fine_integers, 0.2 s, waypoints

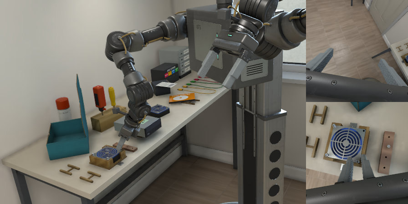R 514 -112 840, 43 -29 -86, -55 -83 0, 20. L 373 459 1256, 64 3 -76, 2 -100 -2, 110. Base. Camera 790 1183 1520, -30 -88 -35, -93 36 -10
51422,-11198,84018,27593,-8317,7663,2000,37294,45902,125617,-29266,-158,-10681,11000,0,0,0

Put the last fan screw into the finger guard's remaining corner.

50943,-12493,85209,27607,-8343,7646,2000,37263,45901,125606,-29265,-161,-10681,11000,-1,0,-1
